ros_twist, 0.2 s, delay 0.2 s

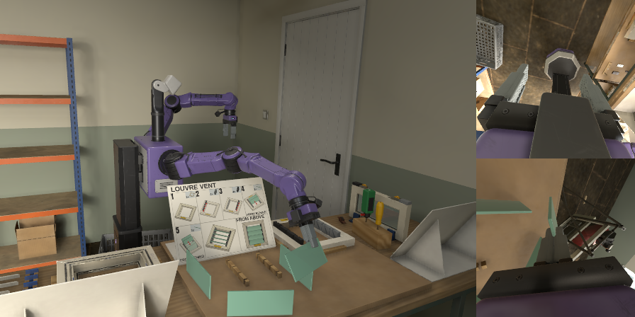R 320 -915 193, 1 -59 -81, 36 -75 56, 4. L 524 180 370, 0 0 -100, 0 -100 0, 94. Base. Camera -380 -1768 708, 43 87 -22, 90 -44 3

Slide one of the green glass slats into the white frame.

right_twist: {linear: {x: 0.064, y: 0.110, z: 0.051}, angular: {x: -0.02, y: 0.77, z: 0.97}}
right_gripper: {position: 0.000}
left_twist: {linear: {x: 0.000, y: 0.000, z: 0.000}, angular: {x: 0.00, y: 0.00, z: 0.00}}
left_gripper: {position: 0.094}
cmd_vel: {linear: {x: 0.000, y: 0.000}, angular: {z: 0.00}}
